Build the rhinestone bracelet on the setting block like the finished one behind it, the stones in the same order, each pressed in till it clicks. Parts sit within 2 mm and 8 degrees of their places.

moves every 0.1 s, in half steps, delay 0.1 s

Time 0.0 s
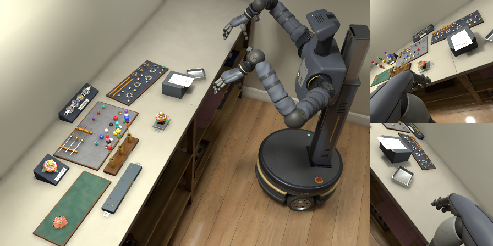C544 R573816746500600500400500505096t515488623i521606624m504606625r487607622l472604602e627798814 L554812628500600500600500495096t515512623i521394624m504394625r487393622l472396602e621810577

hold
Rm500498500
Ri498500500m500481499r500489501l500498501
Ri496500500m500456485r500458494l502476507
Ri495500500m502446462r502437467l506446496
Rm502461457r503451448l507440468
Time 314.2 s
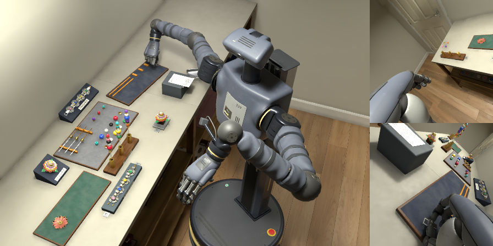C544 R461852730499600497475497403003t518534606i518559608m506544565r490541558l479541553e517795702 L511764448500600500582500557096t515512623i521394624m504394625r487393622l472396602e596762448

R479440452
R472436434498502501500
R469438424
R469442417500502500500
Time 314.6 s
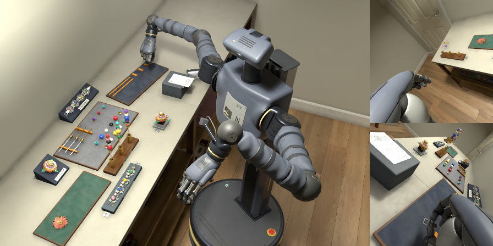C544 R456839718499600497475497403003t518534606i518559608m506545565r490542557l478541552e524792703 L511764448500600500582500557096t515512623i521394624m504394625r487393622l472396602e596762448

R469446413500504500500
R471450409498504501500
R473454409498506501500
R474456406498506501500
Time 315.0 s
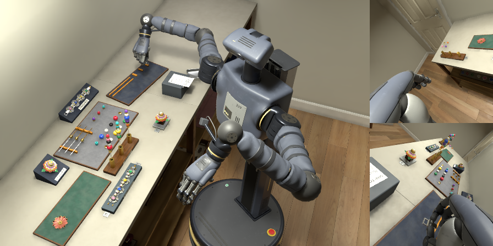C544 R449827699499600497472497404003t518534606i518559608m506545565r490542557l478541552e527790704 L511764448500600500582500557096t515512623i521394624m504394625r487393622l472396602e596762448

R476458405498506501500
R479460403498506501500
R481464402500508500500
R483466401500510500500
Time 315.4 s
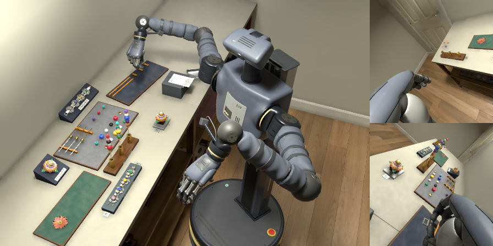C544 R444818677499600497467497405003t518534606i518559608m506545565r490542557l478541552e526788704 L511764448500600500582500557096t515512623i521394624m504394625r487393622l472396602e596762448

R485466401498510501500
R487468400498510501500
R488470399498512501500
R488472399498512501500
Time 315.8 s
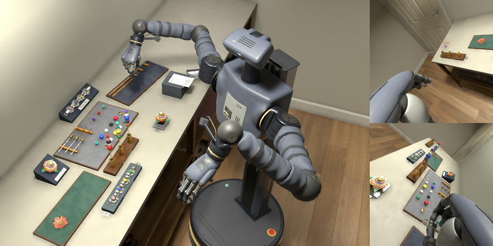C544 R441811655498600498460497408003t518534606i518559608m506545565r490542557l478541552e521786703 L511764448500600500582500557096t515512623i521394624m504394625r487393622l472396602e596762448

R490472398500514500500
R490474398499516498500
R490474398497516499500
R491476395498516501500e431490478
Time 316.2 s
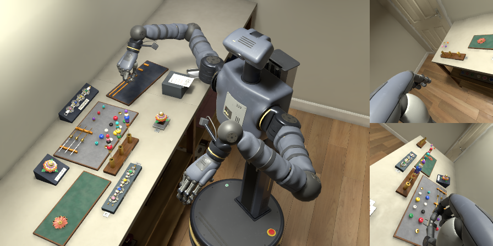C544 R439805633499600498450497413003t518534606i518559608m506545565r490542557l478541552e511782702 L511764448500600500582500557096t515512623i521394624m504394625r487393622l472396602e596762448

R493478394498518501500e424492472
R494478396498520501500
R492480397500522500500
R491482395500522500500
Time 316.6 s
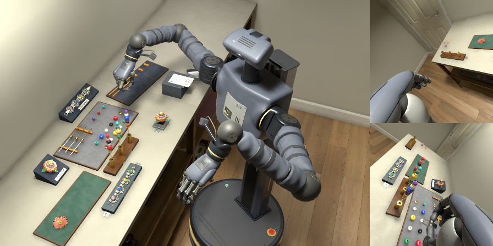C544 R437800610498600498439497421003t518534606i518559608m506545565r490542557l478541552e495779696 L511764448500600500582500557096t515512623i521394624m504394625r487393622l472396602e596762448

R493482394500524500500
R493484394500526500500
R493486394498526501500
R493488394498526501500e420482405
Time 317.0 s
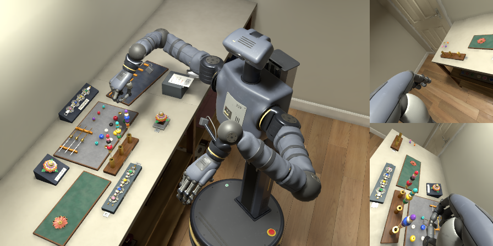C544 R436797587498600498426497433003t518534606i518559608m506545565r490542557l478541552e474777681 L511764448500600500582500557096t515512623i521394624m504394625r487393622l472396602e596762448

R493490394500528500500e427476396
R493494394500530500500e435478385
R492500393500530500500e446480380
R492506393500532500500
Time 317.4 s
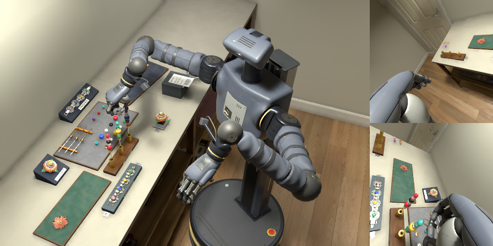C544 R434795563497600499413497450003t518534606i518559608m506545565r490542557l478541552e457773657 L511764448500600500582500557096t515512623i521394624m504394625r487393622l472396602e596761448

R493510394499532503500
R494518396499532503500
R495528398500534500500
R495540402500534500500
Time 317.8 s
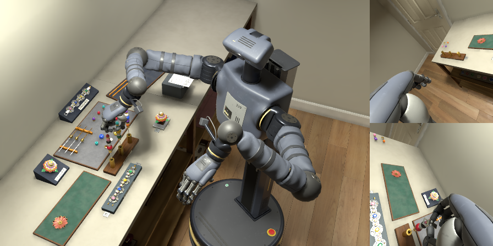C544 R432798540497600500404497473003t518534606i518559608m506545565r490542557l478541552e450770629 L511764448500600500582500557096t515512623i521394624m504394625r487393622l472396602e596762448

R496552409498534501500e508508385
R496562415499534503500
R498570423499534503500
R500580431498534501500
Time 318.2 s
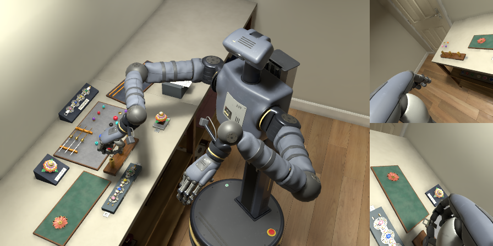C544 R431811520497600501400497499003t518534606i518559608m506545565r490542557l478541552e452772604 L511764448500600500582500557096t515512623i521394624m504394625r487393622l472396602e596762448

R500588440500534500500
R501592446500532500500e537542415
R501592453498530501500e539540425
R499588462498526501500
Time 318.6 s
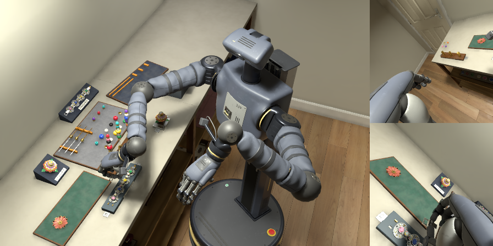C544 R431830507497600501403497525003t518534606i518559608m506545565r490542557l478541552e459781584 L511764448500600500582500557096t515512623i521394624m504394625r487393622l472396602e596762448

R500580473500522500500
R501560484
R500540491
R499520498499500503500
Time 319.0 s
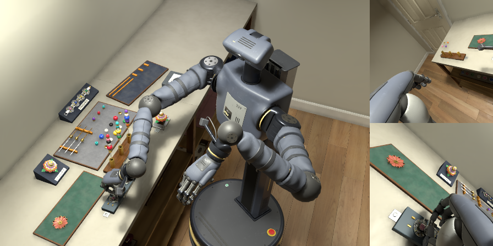C544 R431846502497600502407497537003t518534606i518559608m506545565r490542557l478541552e467790572 L511764448500600500582500557096t515512623i521394624m504394625r487393622l472396602e596762448

hold
hold
hold
hold
R497502488
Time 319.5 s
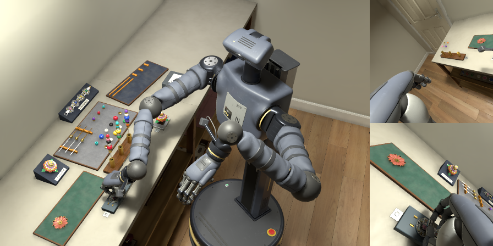C544 R431847502496600502407496537003t518534606i518559608m506545565r490542557l478541552e467791572 L511764448500600500582500557096t515512623i521394624m504394625r487393622l472396602e596762448

R490502476499500498500
R490504471
R490506476
R494510483
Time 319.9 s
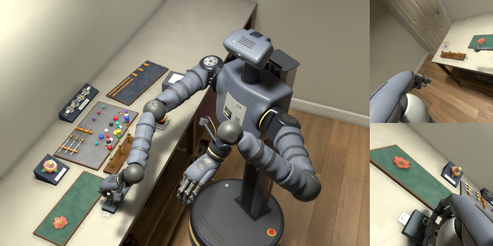C544 R430848497497600501407497537003t518534606i518559608m506545565r490542557l478541552e471791567 L511764448500600500582500557096t515512623i521394624m504394625r487393622l472396602e596762448

R495510489
R497512495
R499516498
R500516500
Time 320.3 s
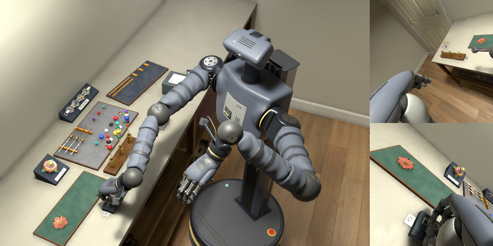C544 R429851495497600501407497537003t518534606i518559608m506545565r490542557l478541552e476792562 L511764448500600500582500557096t515512623i521394624m504394625r487393622l472396602e596762448

R501512502
R501506502
R502504504
R502502504t499502499i501495497r500501500
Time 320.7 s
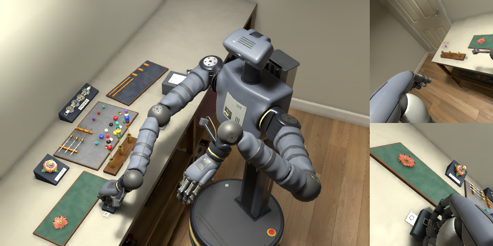C544 R429853495497600501407497537003t518534606i518559608m506545565r490542557l478541552e476794562 L511764448500600500582500557096t515512623i521394624m504394625r487393622l472396602e596762448

R500502504
hold
R500500500
hold
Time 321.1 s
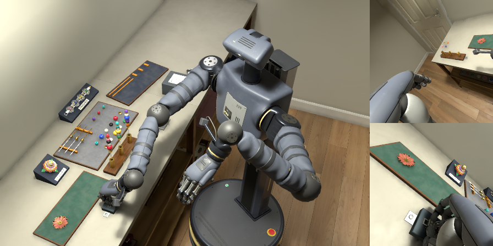C544 R429853495497600501407497537003t517533606i518558608m506545565r490542557l478541552e475794563 L511764448500600500582500557096t515512623i521394624m504394625r487393622l472396602e596762448

hold
hold
Rt500501500i500498499
Rt501500500i500499500
Rt500498500i500502500
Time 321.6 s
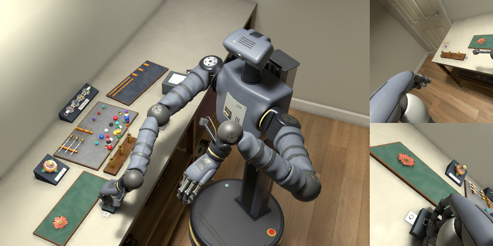C544 R429853495497600501407497537003t517533606i518559608m506545565r490542557l478541552e476794563 L511764448500600500582500557096t515512623i521394624m504394625r487393622l472396602e596762448

Rt500497500i500503500
Rt499496500i499504500
Rt500498500
hold
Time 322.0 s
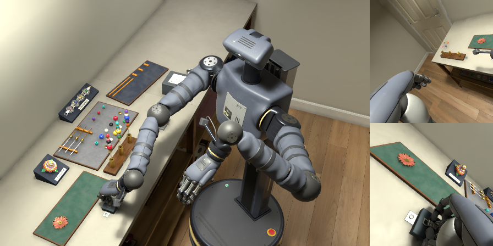C544 R429853495497600501407497537009t517529606i518562608m506545565r490542557l478541552e476794563 L511764448500600500582500557096t515512623i521394624m504394625r487393622l472396602e596762448

Ri500501500
R500496500i500501500m500499503r500500502l500500502
R500486500m500499505r500498503l500499504
R500484500m500499507r500499503
Rm500500506l500500503
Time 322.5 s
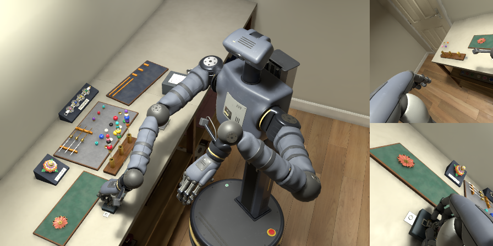C544 R429851495497600501407497537009t518529606i518564608m506544569r490541560l478540555e475794563 L511764448500600500582500557096t515512623i521394624m504394625r487393622l472396602e596762448

Rr500500502l500500502
Rm500500502r500500502
Rr500500502l501500501
Rt500505500i501495500m500500501r500499504l501499502
Rl501499502
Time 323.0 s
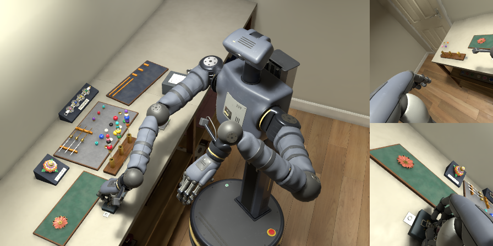C544 R429851495497600501407497537009t518530606i518564608m506543574r490541563l478540558e475793563 L511764448500600500582500557096t515512623i521394624m504394625r487393622l472396602e596762448

Ri501495500
Rt500502500i500495500
Ri500495500
Rt500502500i500495500
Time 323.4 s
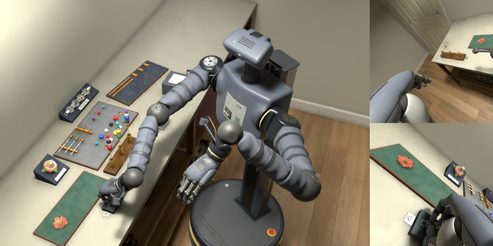C544 R429851495497600501407497537000t518535606i519557608m506543574r490540566l479539559e475793563 L511764448500600500582500557096t515512623i521394624m504394625r487393622l472396602e596762448

Rt500503500i501495499
Rt500503500
Rt500503500
Rt500504500i500499500
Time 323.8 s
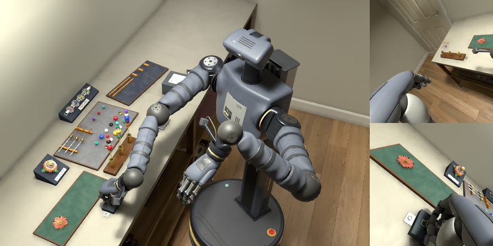C544 R429851495497600501407497537000t518538607i519552608m506543574r490540566l479539559e475793563 L511764448500600500582500557096t515512623i521394624m504394625r487393622l472396602e596762448

Rt500505500
R501502502t500500499
R501506502t500502498i500497498m500500499r500500499l500500499
R499508503m500500497r500500497l500500497
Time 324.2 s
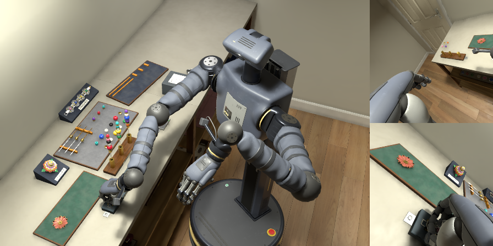C544 R429851495497600501407497537000t517539607i519552608m506543574r490540566l479539559e475793563 L511764448500600500582500557096t515512623i521394624m504394625r487393622l472396602e596762448

R500506500m500500497
R500504500t501505498i501495498m500500497r500500497
Rt502511494i502490494m500500497r500501498l501501498
Rt502516490i503486490m500500497r500500497l501501498
Rt503516490m500500497r500500497l501501498
